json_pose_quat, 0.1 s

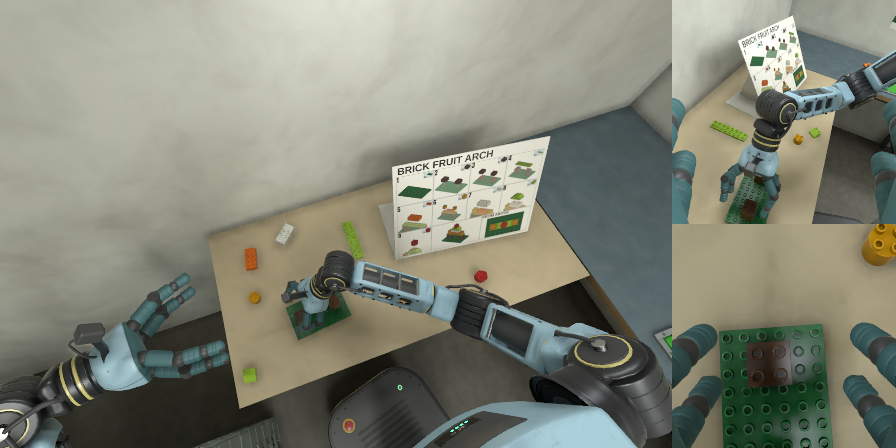R 471 65 849, 9 50 -86, 98 -20 -1, 77, tips 19 -46 130, 19 47 130, -19 47 130, -19 -49 131. L 449 195 1213, 3 -96 -27, -98 -9 20, 112, tips 19 66 131, 19 -66 131, -19 -66 131, -19 66 131. Base. Camera 256 61 1708, 39 -22 -89, -54 -84 -3
{"right": {"position": [0.471, 0.065, 0.849], "rotation": [0.171, -0.746, -0.610, -0.204], "gripper": 0.077, "thumb": [0.019, -0.046, 0.130], "index": [0.019, 0.047, 0.130], "middle": [-0.019, 0.047, 0.130], "ring": [-0.019, -0.049, 0.131]}, "left": {"position": [0.449, 0.195, 1.213], "rotation": [0.462, 0.627, -0.493, 0.389], "gripper": 0.112, "thumb": [0.019, 0.066, 0.131], "index": [0.019, -0.066, 0.131], "middle": [-0.019, -0.066, 0.131], "ring": [-0.019, 0.066, 0.131]}, "base": [0.000, 0.000, 0.000]}

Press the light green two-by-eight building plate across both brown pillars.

{"right": {"position": [0.485, 0.037, 0.848], "rotation": [0.133, -0.805, -0.544, -0.196], "gripper": 0.050, "thumb": [0.019, -0.029, 0.113], "index": [0.019, 0.029, 0.112], "middle": [-0.019, 0.030, 0.113], "ring": [-0.019, -0.036, 0.118]}, "left": {"rotation": [0.461, 0.627, -0.494, 0.389]}}
